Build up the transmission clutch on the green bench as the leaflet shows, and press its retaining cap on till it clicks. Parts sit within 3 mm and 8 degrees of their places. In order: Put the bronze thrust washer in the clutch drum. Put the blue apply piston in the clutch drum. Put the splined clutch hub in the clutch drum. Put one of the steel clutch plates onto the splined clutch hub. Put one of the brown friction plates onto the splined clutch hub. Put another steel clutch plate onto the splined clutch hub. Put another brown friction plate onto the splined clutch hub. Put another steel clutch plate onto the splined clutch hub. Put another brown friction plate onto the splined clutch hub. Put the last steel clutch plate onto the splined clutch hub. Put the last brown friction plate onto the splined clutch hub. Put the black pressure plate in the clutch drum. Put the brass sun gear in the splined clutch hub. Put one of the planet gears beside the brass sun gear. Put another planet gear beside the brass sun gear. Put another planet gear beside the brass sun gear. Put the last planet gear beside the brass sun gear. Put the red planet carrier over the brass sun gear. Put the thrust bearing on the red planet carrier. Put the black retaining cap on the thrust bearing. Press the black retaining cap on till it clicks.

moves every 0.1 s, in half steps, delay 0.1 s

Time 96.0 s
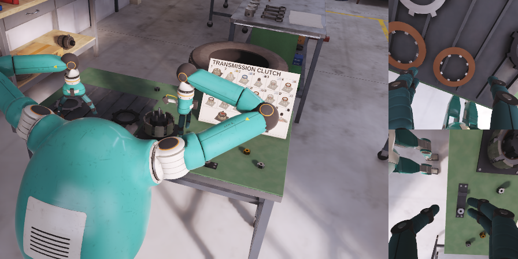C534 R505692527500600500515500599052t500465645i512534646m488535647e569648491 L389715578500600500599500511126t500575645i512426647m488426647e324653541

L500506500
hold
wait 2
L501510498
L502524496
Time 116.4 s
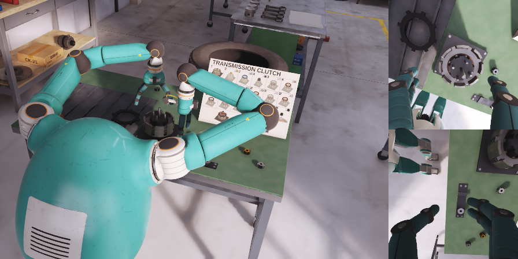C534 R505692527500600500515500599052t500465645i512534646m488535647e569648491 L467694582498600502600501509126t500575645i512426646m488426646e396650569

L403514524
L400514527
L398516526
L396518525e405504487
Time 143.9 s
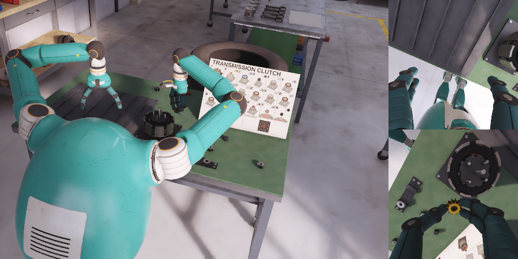C534 R493697575500600500455500589021t500481645i512519646m488519647e544656523 L420692561500600500599500511126t500575645i512426646m488426646e347650559

R418478522500494500500e432460533
R435482517t500509497m500492497e448474522
R460502510499498502500t500508497m500493497e469496514
R480514506
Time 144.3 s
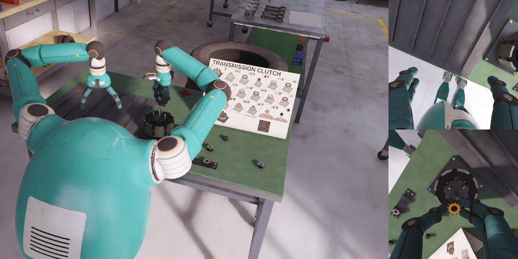C534 R479694579500600500452500588021t500481645i512519646m488518646e532650529 L420693560500600500599500511126t500575645i512426646m488426646e347650559

hold
R500504500
hold
hold
R502508501
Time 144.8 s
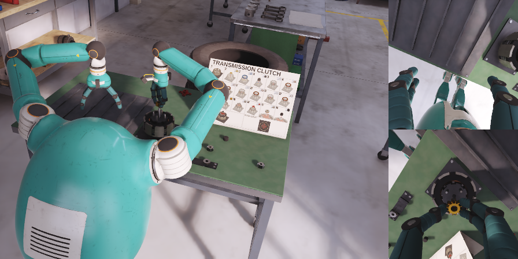C534 R478696579500600500452500588021t500481645i512519646m488518646e532651529 L420693560500600500599500511126t500575645i512426646m488426646e347650559

R504518502500502500500
R504522502
R502522501500502500500
R499528502
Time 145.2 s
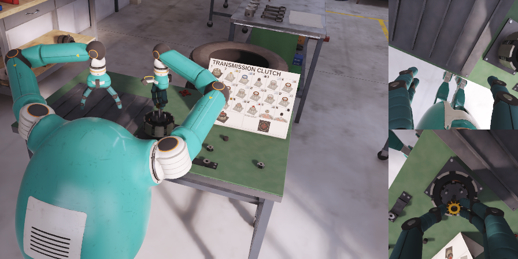C534 R478699580500600500453500588021t500481645i512519646m488519646e533653529 L420693560500600500599500511126t500575645i512426646m488426646e347650559

R500532500
R500528500
R500518500
R500508500
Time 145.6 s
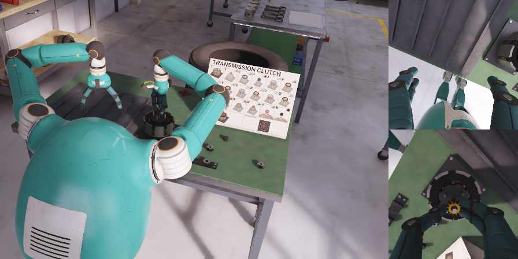C534 R478705580500600500453500588021t500481645i512519646m488519646e534656529 L420693561500600500599500511126t500575645i512426646m488426646e347650559

hold
R500500500
hold
Rt500506498i500496499m500495499
Rt500502500i500499500m500498500
R500500500t500499500i500501500m500501500
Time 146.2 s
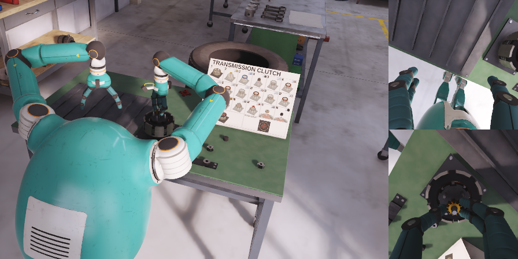C534 R478706580500600500453500588021t500481645i512519646m488519646e534657529 L420693560500600500599500511126t500575645i512426646m488426646e347650559

Rt500498500i500502500m500502500
Rt500497500i500503500m500504500
Rm500503500
Rm500503500
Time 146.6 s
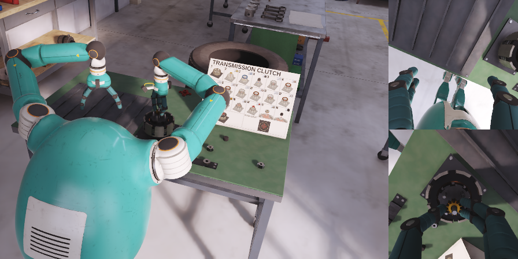C534 R478706580500600500453500588026t500478646i512522646m488520646e534657529 L420693560500600500599500511126t500575645i512426646m488426646e347650559

Rm500503500
hold
Rm500503501
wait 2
R500484500
R503468499m500502500
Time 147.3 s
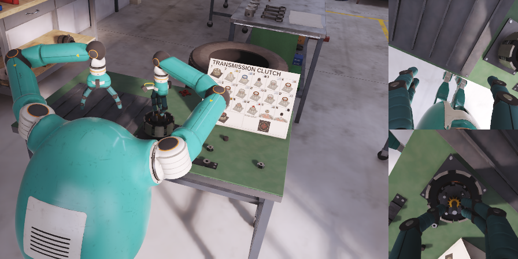C534 R478705579500600500453500588029t500477646i512523646m488523646e534656529 L420693560500600500599500511126t500575645i512426646m488426646e347650559

R516452499t500499500m500500499
R537452497m500499500 L500500500
R560480494
R579512495t500499500i500501500e554504469
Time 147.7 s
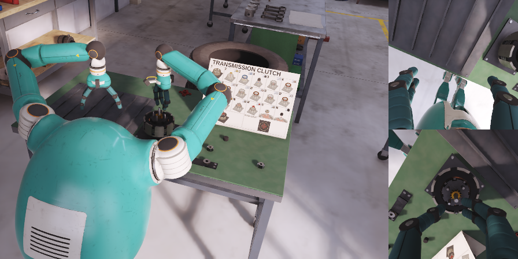C534 R483696579500600500453500588030t500476646i512523646m488524646e538653526 L420693560500600500599500511126t500575645i512426646m488426646e347650559

R593532494500498500500e560510464
R600538493
R600544493501498498500
R591550493
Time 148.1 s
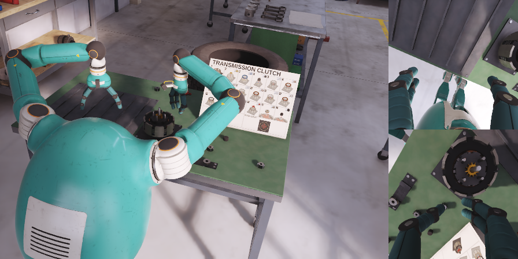C534 R504703578499600500452500588031t500476646i512524647m488523647e551657518 L420693561500600500599500511126t500575645i512426646m488426646e347650559

R568562496
R545570498
R522558499
R509538500
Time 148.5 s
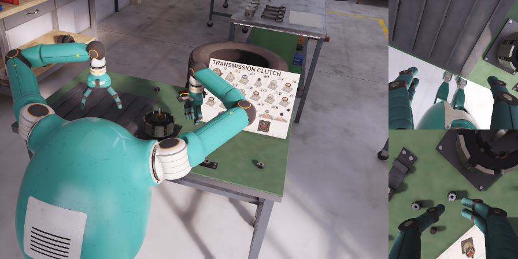C534 R517716577500600500452500588031t500476646i512524647m488523647e557663513 L420693561500600500599500511126t500575645i512426646m488426646e347650559

R500518500
hold
hold
hold
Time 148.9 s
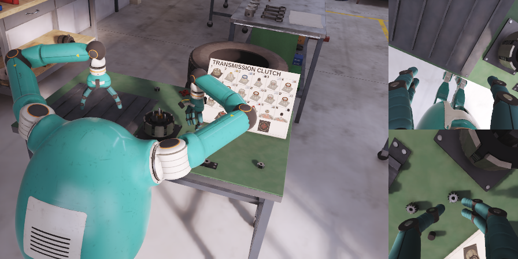C534 R517720577500600500452500588031t500476646i512524647m488523647e557664513 L420693561500600500599500511126t500575645i512426646m488426646e347650559

R500516500500494500500t500495500i500505500m500505500
R499530497500490500500
R499524497m500505500
hold
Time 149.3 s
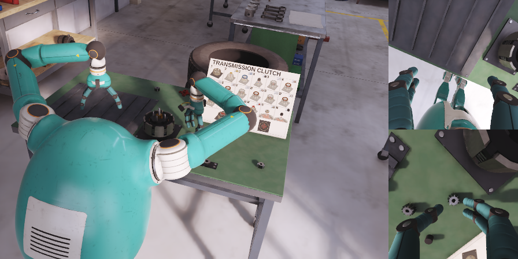C534 R517724577500600500448500585039t500471646i512528647m488527647e557666513 L420693561500600500599500511126t500575645i512426646m488426646e347650559

hold
R500504500
R500522500500496500500
R498540499500494500500e500512500
R499538497500494500500
